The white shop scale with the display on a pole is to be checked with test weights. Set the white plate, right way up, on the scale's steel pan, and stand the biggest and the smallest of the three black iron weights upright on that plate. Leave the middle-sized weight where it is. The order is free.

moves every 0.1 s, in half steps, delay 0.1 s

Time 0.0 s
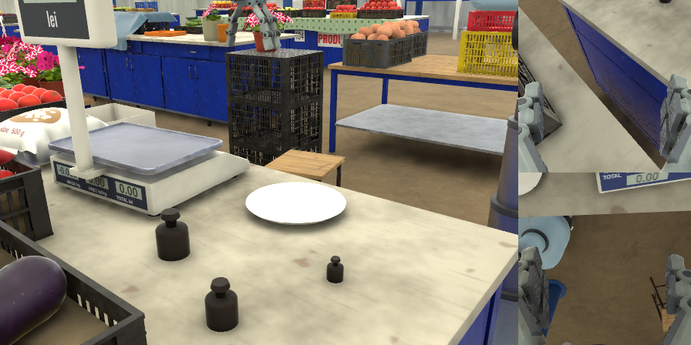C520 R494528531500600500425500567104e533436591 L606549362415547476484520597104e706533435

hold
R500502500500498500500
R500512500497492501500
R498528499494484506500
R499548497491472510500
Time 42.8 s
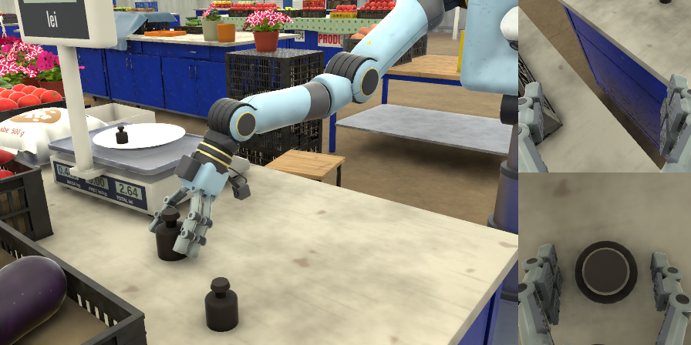C520 R460595428453579461436500577084e547542503 L606550362415547476484520597104e706566418

hold
R499498502500500500460
R499498502500500500460
R500498500500500500460
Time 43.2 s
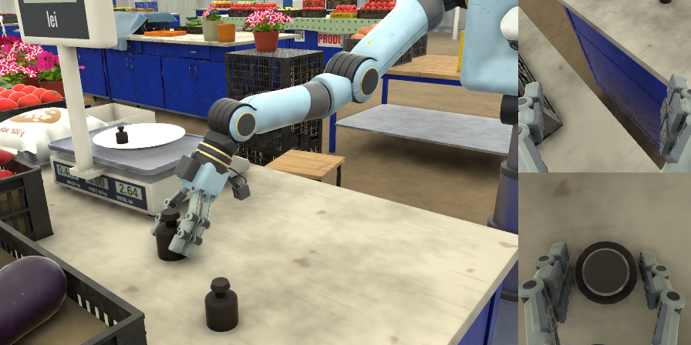C520 R460595429453579461436500577053e547542503 L606550362415547476484520597104e706566418

R502498501500500500490
R502498501500500500490
R502498501500500500490
hold
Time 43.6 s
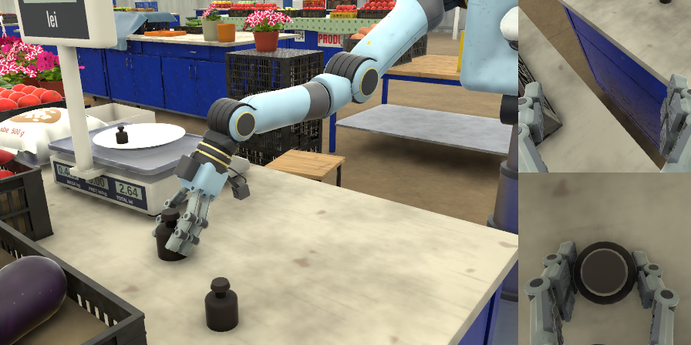C520 R460595429453579461436500577052e547542503 L606550362415547476484520597104e706566418

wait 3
R502476501
R502450501
R498412499
R498388506
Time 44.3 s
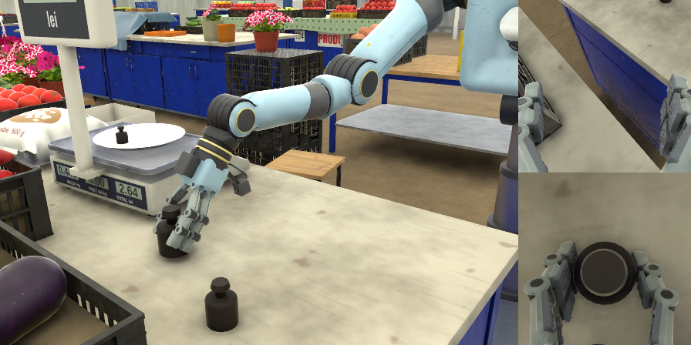C520 R460590429453580461436500577052e548543504 L606550362415547476484520597104e706566418

R490384524499504502500
R482398549499508502500
R473424575497512501500
R468446593497516501500
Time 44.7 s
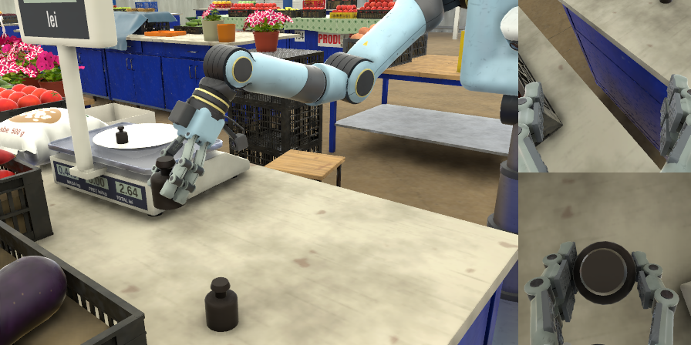C520 R458569436452579463439500579052e544544509 L606550362415547476484520597104e706566418

R465460602499518502500
R466466605499518502500
R466470605499518502500
R465470606499518502500
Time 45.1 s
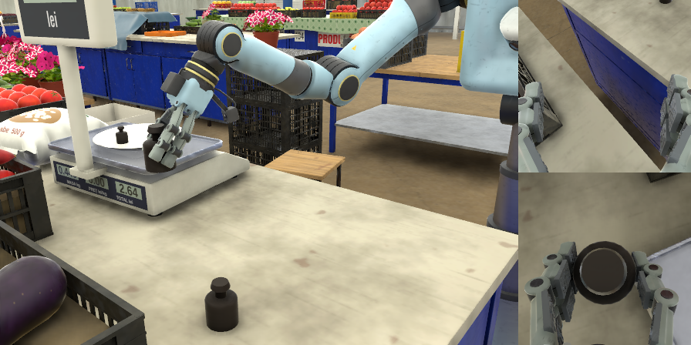C520 R451563458448579469450501586052e539547523 L606550362415547476484520597104e706566418

R467470607499518502500
R467470607501516503500
R465470606501516503500
R465470606499518502500
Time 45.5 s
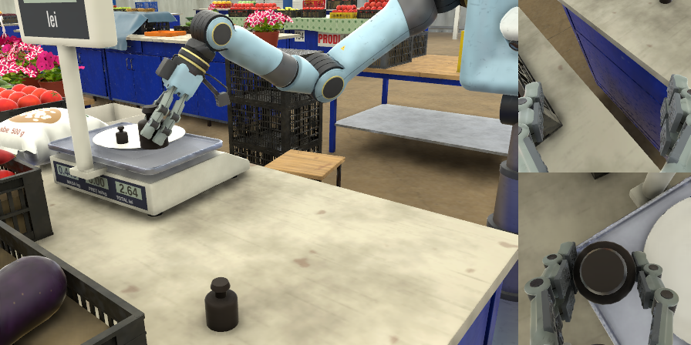C520 R444560480444579476461500592052e535546539 L606550362415547476484520597104e706566418

R468472605499518502500
R471480602499516502500
R477500583500514500500
R485522560502510501500
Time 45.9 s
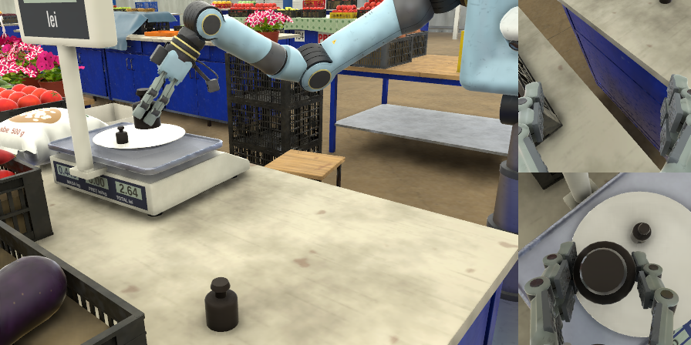C520 R436557503441579483473500596052e532542554 L606549362415547476484520597104e706566418

R493536534502506501500
R499534515
R503518503
hold
